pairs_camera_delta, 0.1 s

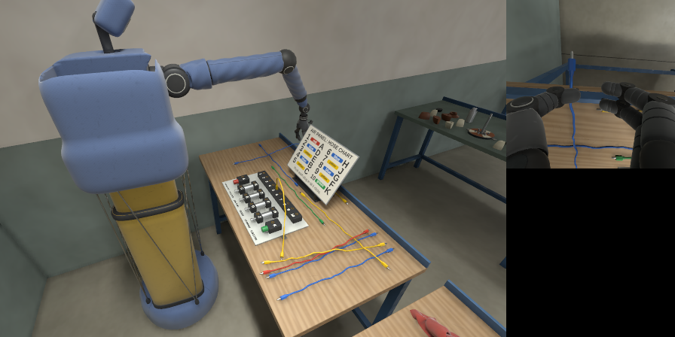R 362 -203 1897, 3 83 56, 40 50 -77, 31, tips 0 -28 159, 15 26 161, -15 26 160. Base. Camera 1847, -2 -82 -57

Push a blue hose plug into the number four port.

position x=+3 y=-4 z=+5 rotation rx=+0.1 ry=+0.6 rz=-0.8 grip=+1 thumb thumb_x=+0 thumb_y=+0 thumb_z=+0 index index_x=+0 index_y=+0 index_z=+0 middle middle_x=+0 middle_y=+0 middle_z=+0 | base forward=+0 left=+0 turn_left=+0.0
